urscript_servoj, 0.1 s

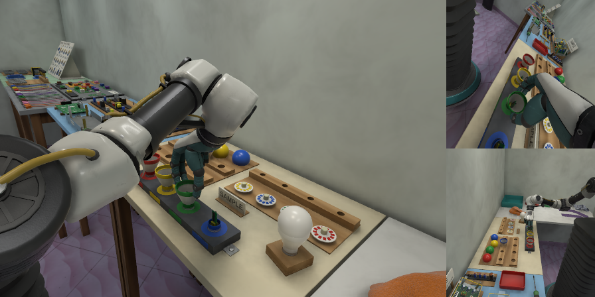R joints 5 47 108 81 -87 -54, 387 -321 77, -4 1 -100, 31 95 0, 50, tips 15 12 124, 24 78 126, 6 78 125, -10 43 56, -22 42 51. Torso joints 374. Base. Camera 24 -666 372, 75 53 -39, 59 -80 4
servoj([0.0868, 0.8134, 1.8838, 1.4089, -1.5116, -0.9434])
rq_move(122)
set_thumb([0.015, 0.012, 0.124])
set_index([0.024, 0.078, 0.126])
set_middle([0.006, 0.078, 0.125])
set_ring([-0.010, 0.043, 0.056])
set_little([-0.022, 0.042, 0.051])
set_torso([0.374])
set_base([0.000, 0.000, 0.0000])

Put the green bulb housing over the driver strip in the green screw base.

servoj([0.0923, 0.8210, 1.8892, 1.4166, -1.5146, -0.9346])
rq_move(105)
set_thumb([0.015, 0.008, 0.124])
set_index([0.024, 0.082, 0.126])
set_middle([0.006, 0.082, 0.125])
set_little([-0.021, 0.041, 0.052])
